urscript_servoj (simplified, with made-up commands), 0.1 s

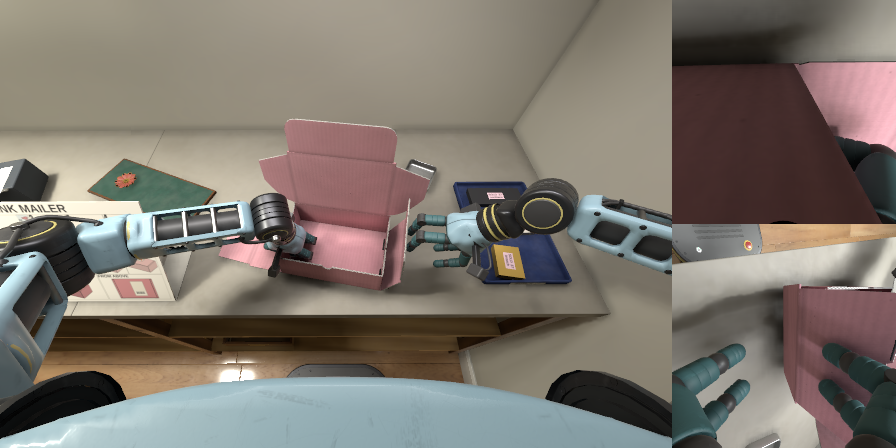R joints 63 81 -85 129 94 -47 -40, 370 -182 111, 12 55 -83, 17 81 56, 64, tips 19 -40 124, 19 40 124, -19 40 124, -19 -40 124. L joints 57 39 -90 108 -134 74 152, 431 105 -3, 23 -2 -97, 23 97 3, 0, tips 19 7 106, 19 -5 105, -19 -5 106, -19 8 107. Torso joints 770. Base. Head 0 58. Camera 119 -4 606, 53 0 -85, 0 -100 0
right: servoj([1.0991, 1.4205, -1.4875, 2.2444, 1.6428, -0.8240, -0.6904])
right: rq_move(109)
right: set_thumb([0.019, -0.040, 0.124])
right: set_index([0.019, 0.040, 0.124])
right: set_middle([-0.019, 0.040, 0.124])
right: set_ring([-0.019, -0.040, 0.124])
left: servoj([0.9983, 0.6778, -1.5635, 1.8815, -2.3329, 1.2890, 2.6472])
left: rq_move(255)
left: set_thumb([0.019, 0.007, 0.106])
left: set_index([0.019, -0.005, 0.105])
left: set_middle([-0.019, -0.005, 0.106])
left: set_ring([-0.019, 0.008, 0.107])
set_torso([0.770])
set_base([0.000, 0.000, 0.0000])
set_head([-0.0012, 1.0112])

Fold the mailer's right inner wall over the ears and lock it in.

right: servoj([1.1909, 1.2763, -1.5772, 2.2307, 1.5308, -0.8111, -0.5105])
left: servoj([0.9838, 0.6884, -1.5726, 1.8729, -2.3526, 1.2567, 2.6422])
left: set_thumb([0.019, -0.002, 0.100])
left: set_index([0.019, 0.008, 0.095])
left: set_middle([-0.019, 0.008, 0.095])
left: set_ring([-0.019, -0.008, 0.094])
set_torso([0.769])
set_base([0.000, 0.000, 0.0003])
